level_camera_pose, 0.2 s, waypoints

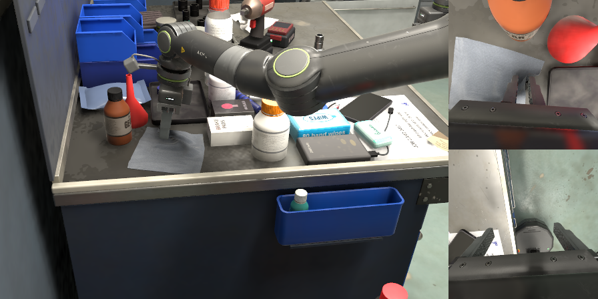R 548 504 1228, 0 100 0, 99 0 15, 110. L -116 578 953, -17 99 -1, -5 1 100, 18. Camera 1496, 1 55 84, 100 -3 0
R637626557500600500599500515110 L471645488483599499495501600018

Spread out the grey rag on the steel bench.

L472639487483599499495501600032
